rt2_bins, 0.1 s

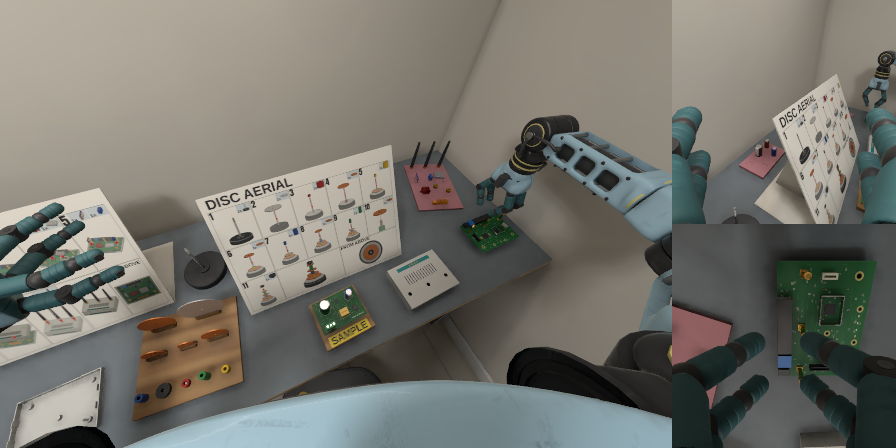R 490 -498 944, 0 0 -100, -96 -27 0, 24, tips 19 -21 130, 19 19 130, -19 20 131, -19 -20 131. L 339 301 1181, 71 -70 -7, -70 -71 7, 112, tips 19 66 131, 19 -66 131, -19 -66 131, -19 66 131. Base. Camera 124 -11 1457, 57 -8 -81, -14 -99 0

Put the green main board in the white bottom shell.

0 128 128 116 128 128 128 194 128 128 128 128 128 128 128 128 128 128 128 128 128 128 128 128 128 128 0 128 128 128 128 128 128 128 128 128 128 128 128 128 128 128
